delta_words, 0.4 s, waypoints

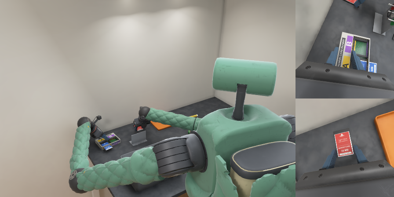R -76 1133 1708, -21 87 45, 91 0 42, 53. L -306 1115 1574, 53 76 37, 58 0 -82, 39. Base. Camera 1150, -1 46 89, 100 2 0

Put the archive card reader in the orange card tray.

R right 3 up 27 near 2 tipaway 0 close 9 L right 2 up 26 tipaway 0 close 10 B500500500
